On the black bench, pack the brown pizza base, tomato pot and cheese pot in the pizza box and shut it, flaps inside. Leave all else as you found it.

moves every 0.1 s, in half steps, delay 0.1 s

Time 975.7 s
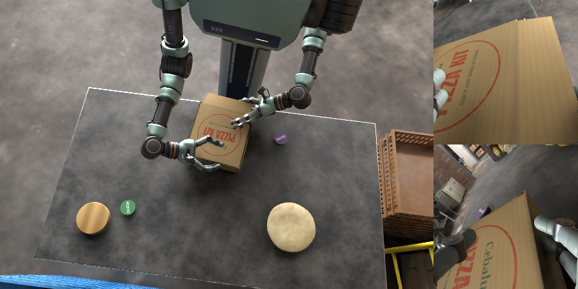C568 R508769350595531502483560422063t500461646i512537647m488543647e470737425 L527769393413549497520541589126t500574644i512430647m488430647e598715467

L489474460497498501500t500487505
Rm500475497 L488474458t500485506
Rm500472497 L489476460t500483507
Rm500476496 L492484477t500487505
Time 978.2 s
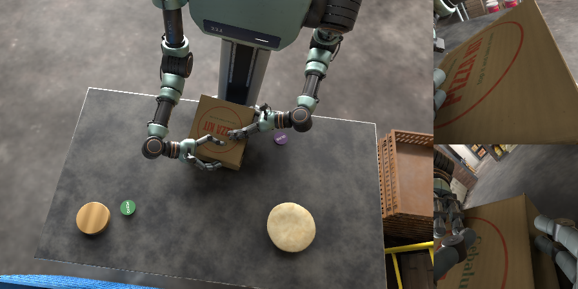C568 R508770352595530503484561423060t500461646i512537647m488538647e471737425 L525766383408536516526527593125t500572645i512430647m488429646e603728447

L496506500511512535500
L497508503512510533500m500503501
L497506503511508531500
hold
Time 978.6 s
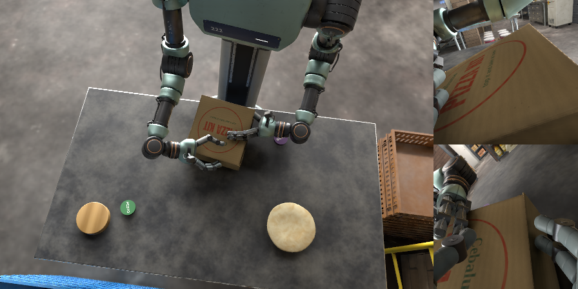C568 R508770351595530504484561423060t500461646i512537647m488538647e471737425 L524767383404512525528526592124t500572645i512430647m488431647e601732440

Lt500498501
Rm500498500 Lm500499500
Rm500498499 Lt500497501
hold
Rm500497499
R497492503495502502500
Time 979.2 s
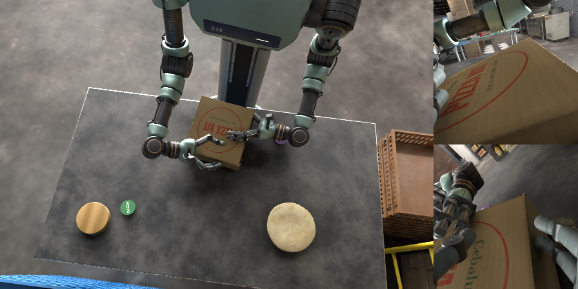C568 R508770352595530503484561423060t500461646i512537647m488539646e471737425 L524767383404504527527526593124t500571645i512430647m488431647e600733437

R489474506483510504500
R479460519466516507500 Lm500499500
R468452543449512513500
R468454563438504517500m500501501
